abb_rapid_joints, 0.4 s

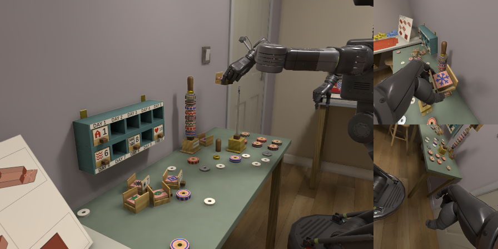R joints 67 79 -85 130 93 -45 -32, 300 -216 133, 0 0 -100, 26 97 0, 45, tips 15 6 124, 15 88 125, 6 44 74, -10 40 66, -21 39 59. L joints 97 66 -87 118 48 -114 153, 466 417 321, 55 12 -83, 20 -98 0, 35, tips 15 -12 124, 14 -79 125, 7 -45 63, -10 -42 56, -22 -41 51. Torso joints 308. Base. Camera -422 1368 499, 75 -60 -29, -63 -78 -1
T_ROB_R: MoveAbsJ [67.2,79.3,-85.3,130.0,92.9,-45.3,-32.2], vmax, fine, tool0;
T_ROB_R: g_MoveTo 44.6;
T_ROB_R: Set_thumb [15.2,5.9,124.4];
T_ROB_R: Set_index [15.3,87.6,125.4];
T_ROB_R: Set_middle [6.5,43.6,73.8];
T_ROB_R: Set_ring [-9.8,40.2,65.9];
T_ROB_R: Set_little [-21.2,39.4,59.3];
T_ROB_L: MoveAbsJ [96.8,66.2,-87.2,118.2,48.2,-113.9,152.7], vmax, fine, tool0;
T_ROB_L: g_MoveTo 34.8;
T_ROB_L: Set_thumb [15.3,-12.4,124.3];
T_ROB_L: Set_index [14.5,-79.2,125.5];
T_ROB_L: Set_middle [6.6,-45.2,62.6];
T_ROB_L: Set_ring [-9.7,-42.0,56.2];
T_ROB_L: Set_little [-21.8,-41.2,51.1];
Set_torso [308.0];
Set_base [0.0,0.0,0.0];

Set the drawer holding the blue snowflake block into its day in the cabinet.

T_ROB_R: MoveAbsJ [67.1,79.2,-85.5,129.9,92.7,-45.1,-32.2], vmax, fine, tool0;
T_ROB_R: g_MoveTo 44.8;
T_ROB_R: Set_thumb [15.2,6.0,124.4];
T_ROB_R: Set_index [15.4,87.8,125.4];
T_ROB_R: Set_middle [6.5,43.6,73.9];
T_ROB_R: Set_ring [-9.9,40.3,65.5];
T_ROB_R: Set_little [-20.9,39.4,59.3];
T_ROB_L: MoveAbsJ [97.3,67.6,-86.5,119.5,48.5,-113.6,151.2], vmax, fine, tool0;
T_ROB_L: g_MoveTo 19.3;
T_ROB_L: Set_thumb [16.6,-37.0,119.8];
T_ROB_L: Set_index [17.1,-55.6,120.7];
T_ROB_L: Set_middle [6.6,-44.4,63.1];
T_ROB_L: Set_ring [-9.8,-41.8,56.2];
T_ROB_L: Set_little [-21.4,-40.8,51.4];
